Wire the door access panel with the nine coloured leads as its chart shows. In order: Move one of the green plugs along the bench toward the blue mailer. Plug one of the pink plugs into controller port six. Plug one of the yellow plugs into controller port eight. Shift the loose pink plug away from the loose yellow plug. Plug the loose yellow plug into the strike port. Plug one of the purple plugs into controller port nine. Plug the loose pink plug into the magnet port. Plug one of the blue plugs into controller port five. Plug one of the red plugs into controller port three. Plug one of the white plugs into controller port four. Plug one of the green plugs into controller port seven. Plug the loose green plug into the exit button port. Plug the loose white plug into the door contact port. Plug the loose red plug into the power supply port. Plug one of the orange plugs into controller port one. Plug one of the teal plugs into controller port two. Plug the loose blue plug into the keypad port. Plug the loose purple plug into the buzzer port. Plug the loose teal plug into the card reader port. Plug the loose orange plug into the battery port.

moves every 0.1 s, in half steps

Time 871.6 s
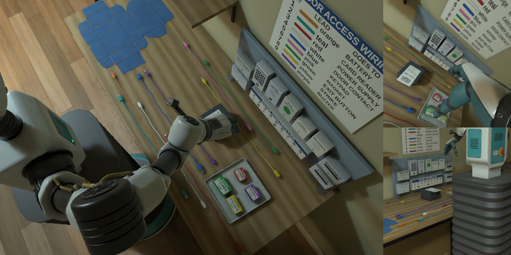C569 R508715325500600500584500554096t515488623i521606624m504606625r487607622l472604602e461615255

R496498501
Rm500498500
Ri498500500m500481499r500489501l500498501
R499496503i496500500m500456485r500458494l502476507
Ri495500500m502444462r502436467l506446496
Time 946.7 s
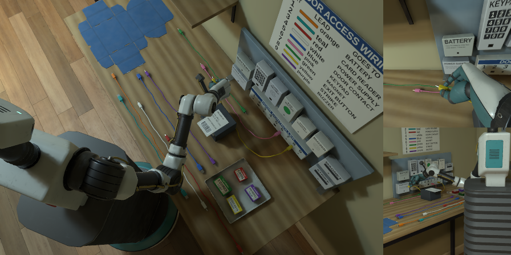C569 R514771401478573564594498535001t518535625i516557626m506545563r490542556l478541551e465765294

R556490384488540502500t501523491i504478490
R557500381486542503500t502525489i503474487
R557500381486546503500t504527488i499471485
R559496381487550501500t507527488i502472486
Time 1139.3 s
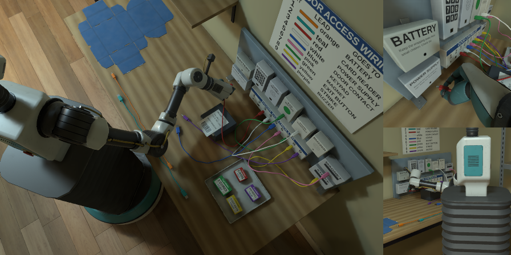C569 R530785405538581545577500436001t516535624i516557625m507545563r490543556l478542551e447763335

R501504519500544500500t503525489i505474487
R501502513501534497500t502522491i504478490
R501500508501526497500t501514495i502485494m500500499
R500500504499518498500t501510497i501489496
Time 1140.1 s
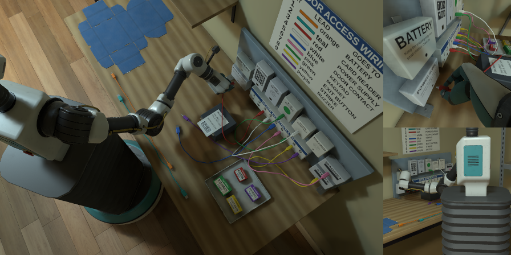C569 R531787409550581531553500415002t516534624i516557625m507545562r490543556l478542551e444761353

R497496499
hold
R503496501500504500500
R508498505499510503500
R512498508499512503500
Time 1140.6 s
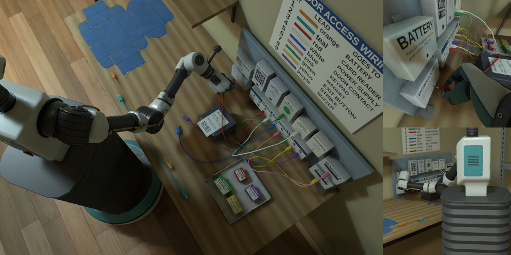C569 R532787409550582529550500413002t516534624i516557625m507545562r490543556l478542551e444759355

R509498507
R508496505501504502500
R508494503
R506494504503504501500
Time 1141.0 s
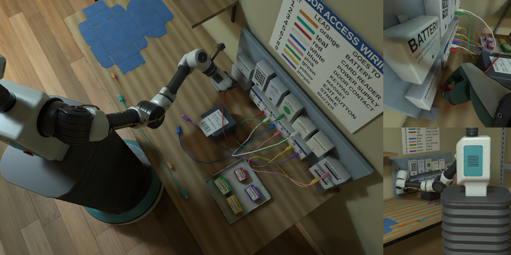C569 R534787410550582527547501412002t515534624i516557625m507545562r490543556l478542551e445756360

R505498507503506501500t503513496i502488496m500500501
R504496509504504500500t504515495i503485494
Rt504518494i503482493
Rt505520492i504479490
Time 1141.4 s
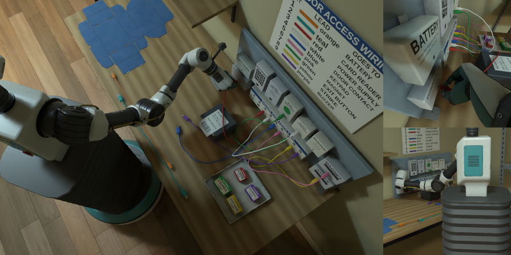C569 R535787411550582527545502411001t515535623i516558625m507545563r490543556l478542551e446755362

R503498503500500500500t505522491i505476489
Rt505525489i505474487
hold
Rt506528487i506470485
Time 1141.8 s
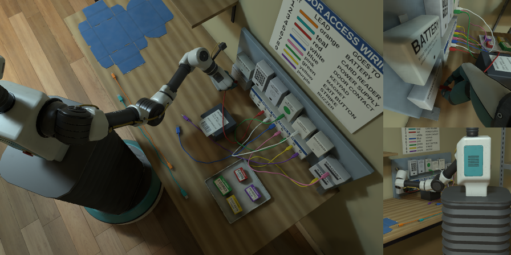C569 R535787411550582527544502410000t515536623i516557625m507545563r490543556l478542551e446754362

R504496505502502499500t507530485i507468482
R508496510503504501500t507531485i507467482
R509496513504506500500
R510498515505506502500
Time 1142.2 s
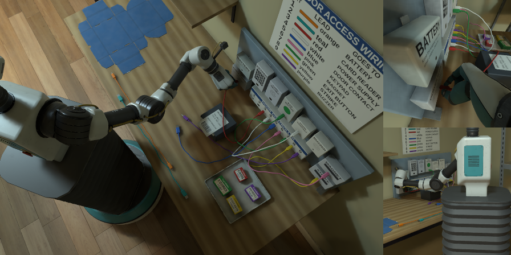C569 R536787412551582527541504409000t515537623i516558625m507545563r490543556l478542551e446753364

R510498515505506502500
R508496516505504502500
hold
hold
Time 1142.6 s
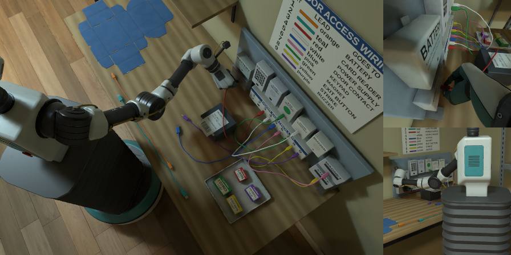C569 R536787413550583526538506408000t512538622i516559626m507545563r490543556l478542551e447750367

Rt506529486i507465481
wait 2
R503498507
R501498502
R497496497
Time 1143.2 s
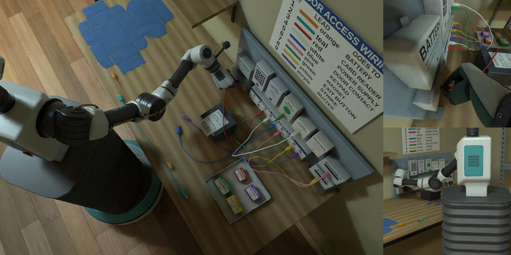C569 R536787412550583527539507408000t513538623i516559626m507545563r490543556l478542551e447751366

R495496493500500500500
hold
R496496495
Rt505524489i505472486m500500499
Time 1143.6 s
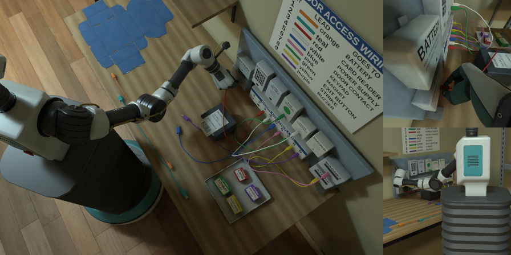C569 R536787412550583527538507408000t514537623i516558626m507545563r490543556l478542551e447752365

Rt503516494i503480491r500500499l500500499
Rt503514495i503482493
Rt502508498i502491497l500501500
Rt500501499i501500500m500500501r500500501l500500501
Rt500499499i499503500r500500501
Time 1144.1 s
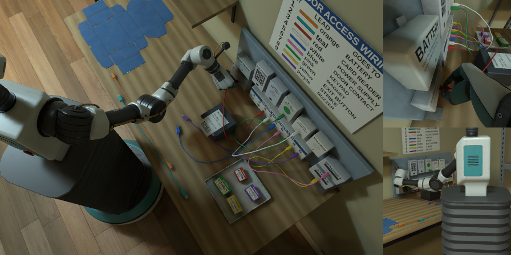C569 R536787412550583527538507408002t514535624i517558626m507545562r490543555l478543550e447752364

Rt500498500i499504500
Rt500498500i499504500
hold
R495488498
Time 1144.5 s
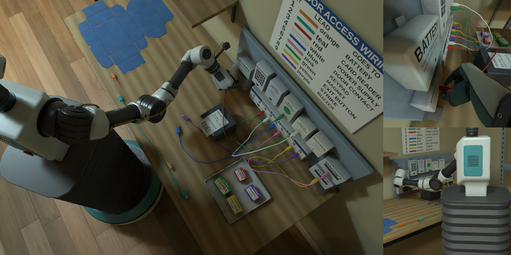C569 R536787412550583527538507408007t514532623i516563626m507545563r490543556l478542551e447752364

R487474494
R480454488499494503500m500499503r500499502l500500501
R474436482497486508500t501499501m500500504r500497504l501498505
R469430469491476514500t501497501i500502500m500499507r500498506l501498503
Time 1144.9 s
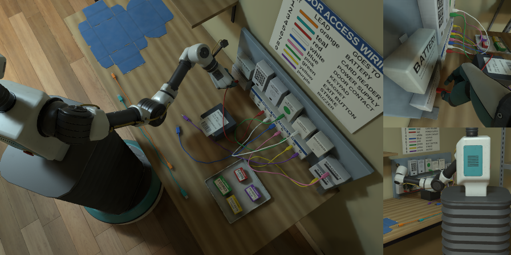C569 R533780410547584528542507410007t514532623i516563626m507544565r490542558l478542552e447754360

R460436451486466520500i499501500m500500504r500499503l501498505
R454452441483462524500r500500502l500500503
R452472437485464521500m500500502r500500502
R458488446487472516500l500500502
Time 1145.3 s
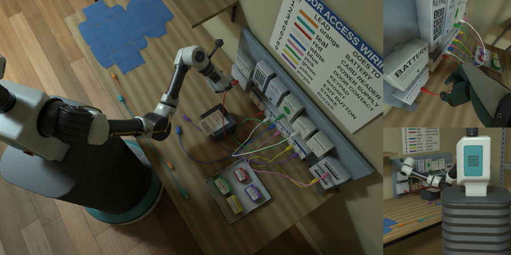C569 R524771399527592528562506421010t515529624i515565626m507544569r490541562l478540557e452757345

R464496456489480511500r500500502
R476496471492488507500m499500502r500500502
Rm499500502r500500502l501500501
R495496498r500500502
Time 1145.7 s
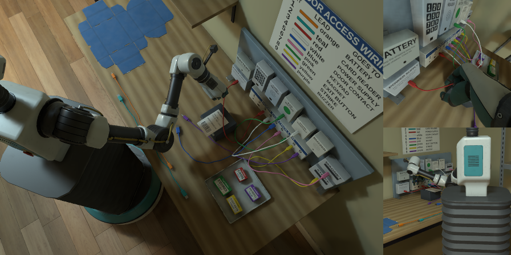C569 R519770392520595525569505428010t515529624i515565626m506544572r490541564l478540558e455758335

Rm500500502
Rl500499501
hold
hold
